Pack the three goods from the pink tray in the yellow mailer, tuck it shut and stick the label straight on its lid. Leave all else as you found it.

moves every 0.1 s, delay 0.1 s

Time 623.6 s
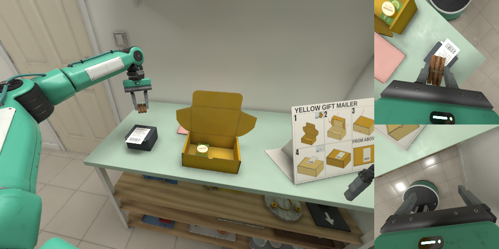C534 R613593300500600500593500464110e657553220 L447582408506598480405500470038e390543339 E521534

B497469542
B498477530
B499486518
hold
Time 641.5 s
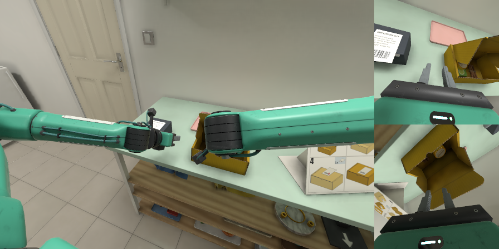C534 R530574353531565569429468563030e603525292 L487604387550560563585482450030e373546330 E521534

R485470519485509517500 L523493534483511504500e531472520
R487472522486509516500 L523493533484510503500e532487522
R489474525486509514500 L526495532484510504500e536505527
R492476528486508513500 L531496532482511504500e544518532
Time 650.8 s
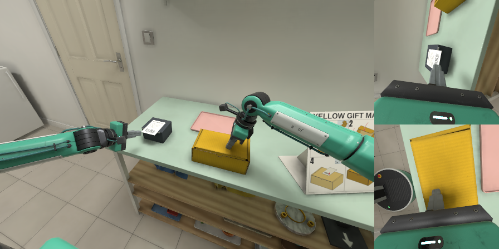C534 R539608369476597509535500594000e613566292 L445604391555541572485591461000e346563291 E521534

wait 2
L501499499
hold
R501501499
R501504499
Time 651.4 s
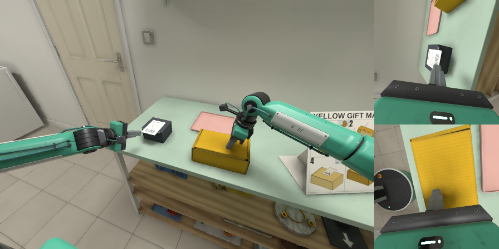C534 R539608369476597509535500594000e613566292 L445604392556541572485590460000e346563291 E521534

R501506499
R501506499
R501505499
R501505499
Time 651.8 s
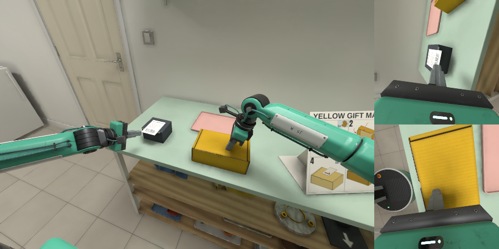C534 R539610369476597509535500594000e613567292 L445604392556541572485590460000e346563291 E521534

R501506499
R501508499
R501499499
hold
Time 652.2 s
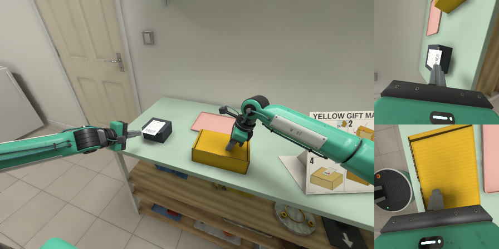C534 R539611369476597509535500594000e614567293 L445604392556541572485591460000e346563292 E521534

hold
hold
hold
hold
L501498499500500500540
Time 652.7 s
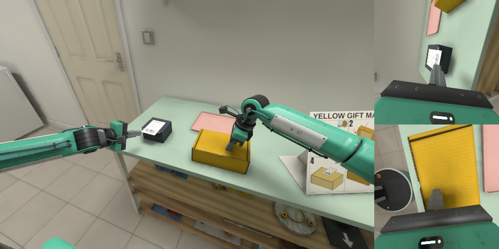C534 R539611369476597509535500594000e613567292 L445604392556541572485590460000e346563291 E521534

L500499499500500500540
L500499499500500500540
hold
hold
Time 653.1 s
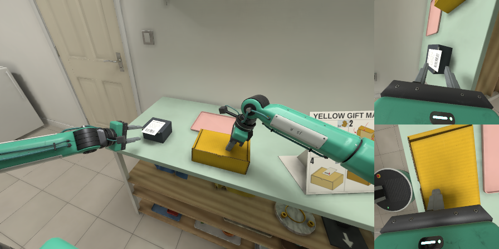C534 R539611369476597509535500594000e613567292 L445604392556541572485590460051e346563291 E521534

hold
R501494499 L502500502
R502485500 L504502508
R511478504500499500500 L505504512500501500500
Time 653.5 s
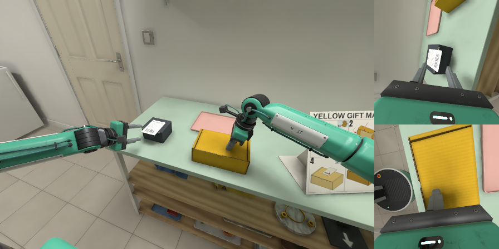C534 R539609369476597509535500594000e613567292 L445605393556541572485590460050e346562292 E521534

R524476510 L507505514
R534477516 L508505514
R540478518501499500500 L509506512
R536482516 L508505509
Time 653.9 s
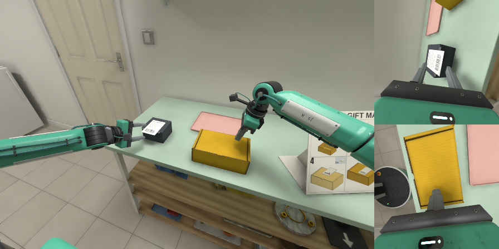C534 R550599374476597509534500594000e615562291 L448607399556541572485590460050e349562299 E521534

R525487511 L507503507
R514493506 L505502505
hold
hold
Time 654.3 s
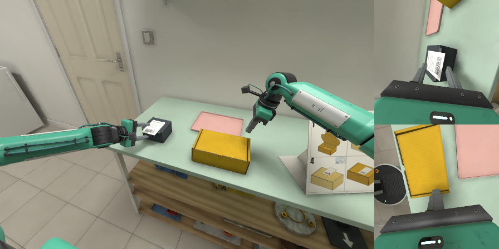C534 R560595379476597509534500594000e615559291 L451609402556541572485590460050e351562304 E521534

R500499498
hold
R501499499
L500499499501500500460
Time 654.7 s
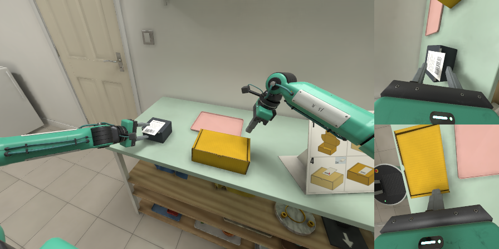C534 R560595379476597509534500594000e615559291 L451609402556541572485590460050e352562304 E521534

L500499499501500500460
L500499499500500500460
L501498499500500500471
hold
